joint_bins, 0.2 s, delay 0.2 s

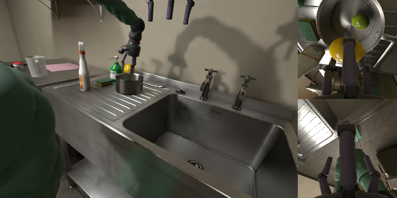R joints -8 9 11 107 -24 58 21, 458 -188 647, 0 0 -100, 0 -100 0, 102. L joints -2 75 -1 45 -31 70 46, 706 173 414, -8 15 -98, 49 -85 -17, 60. Torso joints 421. Camera 79 -394 610, 77 50 -41, 57 -82 8

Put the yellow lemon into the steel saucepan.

128 128 128 128 128 128 128 255 131 133 129 126 127 123 128 137 128
